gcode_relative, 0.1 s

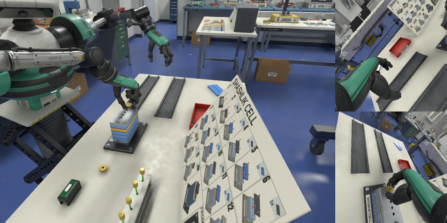R 414 21 119, 0 -1 -100, 53 85 -1, 15, tips 15 33 124, 24 62 125, 7 64 125, -10 42 57, -22 41 51. L 414 322 183, 1 -1 -100, -98 20 -1, 77, tips 15 -1 124, 24 -93 126, 6 -93 125, -10 -40 66, -21 -39 60. Base. Camera 776 -516 496, -30 78 -54, 93 36 0

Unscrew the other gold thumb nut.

T1 G91 G1 X0.2 Y-0.4 Z0.1 A0.0 B-0.1 C8.2 S0.6
T2 G91 G1 X0.0 Y0.0 Z0.0 A0.0 B0.0 C0.0 S77.1
